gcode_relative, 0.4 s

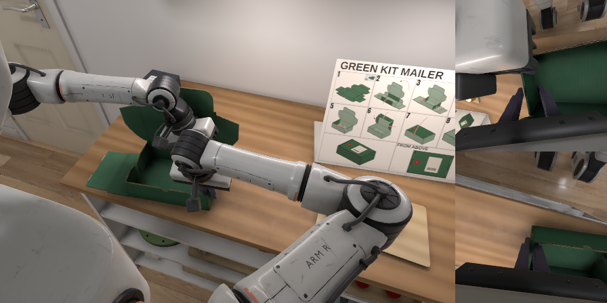R 422 -120 34, 28 1 -96, -10 99 -2, 9. L 474 -105 58, 3 -37 -93, -8 93 -37, 42. Base. Camera 57 -288 647, 63 21 -75, 31 -95 0

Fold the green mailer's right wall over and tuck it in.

T1 G91 G1 X0.0 Y0.0 Z0.0 A0.0 B0.0 C0.0 S7.7
T2 G91 G1 X-0.4 Y6.6 Z17.0
